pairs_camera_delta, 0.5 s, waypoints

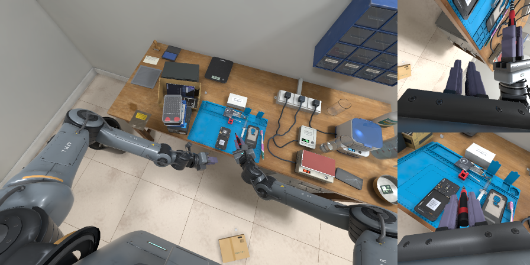R 216 49 806, -5 -61 79, 90 -38 -24, 19. L 78 148 779, 76 14 63, 61 -47 -64, 12. Camera 886, 0 -36 -93

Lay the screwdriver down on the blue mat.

R: position x=+13 y=+0 z=+1 rotation rx=+16.2 ry=-17.7 rz=+16.2 grip=-19 | L: position x=-5 y=-1 z=-5 rotation rx=-0.7 ry=-0.9 rz=-1.1
